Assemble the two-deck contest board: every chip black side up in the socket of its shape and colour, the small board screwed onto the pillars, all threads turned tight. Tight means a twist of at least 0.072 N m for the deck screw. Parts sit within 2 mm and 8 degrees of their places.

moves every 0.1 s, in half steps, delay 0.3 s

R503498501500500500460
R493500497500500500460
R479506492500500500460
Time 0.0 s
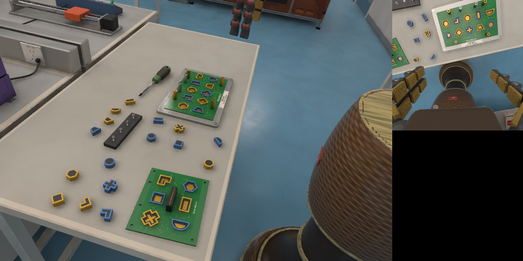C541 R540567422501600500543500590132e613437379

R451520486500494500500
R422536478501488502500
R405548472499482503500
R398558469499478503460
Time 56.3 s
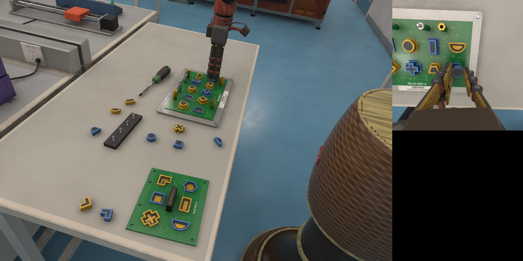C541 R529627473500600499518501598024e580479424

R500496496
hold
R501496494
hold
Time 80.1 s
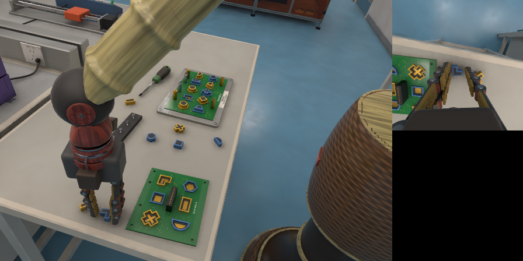C541 R468633326500600500400500503032e546494343

hold
hold
R504494502
R505478508
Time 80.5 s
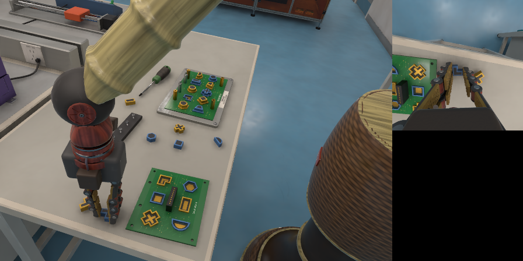C541 R468633326501600500400501503022e545493343

R508458521
R519440549498502501500
R532438581499504498500
R540444605499506498500
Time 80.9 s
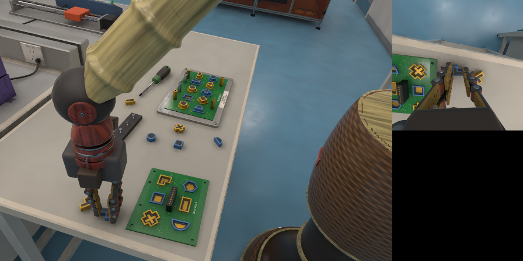C541 R468631327500600500400500503022e547490344

R539456615502508499500
R541466618502508499500
R545474621501508497500
R546478622502508499500
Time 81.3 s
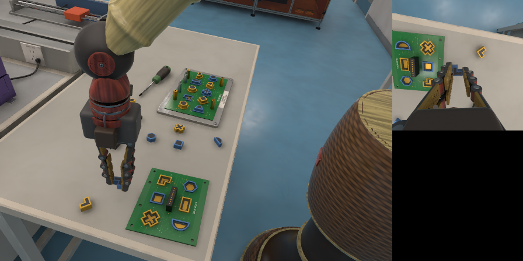C541 R475619344500600499400500506022e554478355

R544482623502508499500
R544488623502508499500
R544492623502508499500
R544494623502508499500
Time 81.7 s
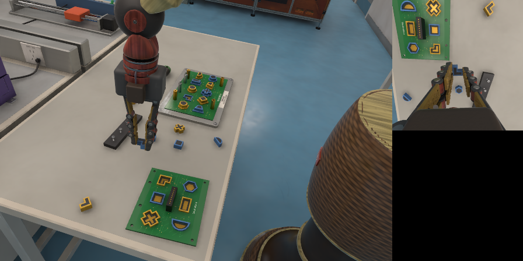C541 R483614369500600499401500512022e560471369

R544496623502508499500
R545502625502508499500
R544506623502508499500
R544512623502508499500
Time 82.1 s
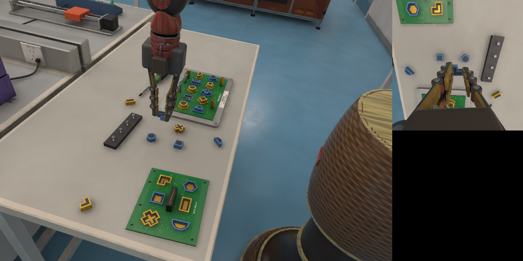C541 R492613395500600499402500518022e565468382

R543518622503508501500
R541530614503506501500
R537542597502504499500
R525546562
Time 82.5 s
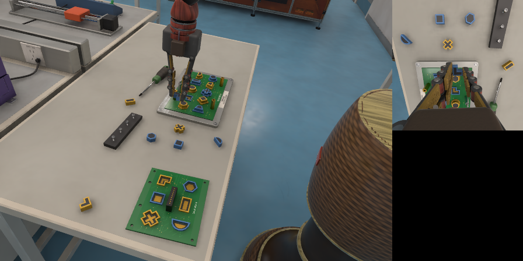C541 R501615421501600499403501523022e568470396

R511542529
R503524508
R502506499
hold
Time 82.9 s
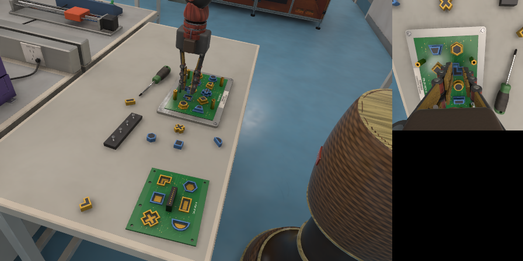C541 R507624438501600498403501526022e567477405

hold
R501504502
R501510502500498500500
R502516499
